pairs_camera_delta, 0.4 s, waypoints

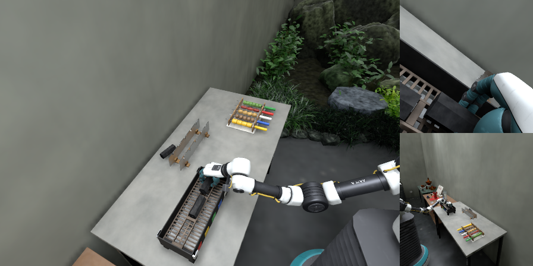R 38 233 1064, -15 65 74, -89 -42 19, 32, tips 16 23 124, 24 70 126, 6 70 125, -10 43 55, -22 42 51. Base. Camera 1030, -6 -72 -69

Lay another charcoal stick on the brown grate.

position x=+1 y=+10 z=+9 grip=-15 thumb thumb_x=+0 thumb_y=+17 thumb_z=-4 index index_x=-1 index_y=-8 index_z=-2 middle middle_x=+0 middle_y=-8 middle_z=-3 ring ring_x=+0 ring_y=+0 ring_z=+0 little little_x=+0 little_y=+0 little_z=+0 | base forward=+0 left=+0 turn_left=+0.0
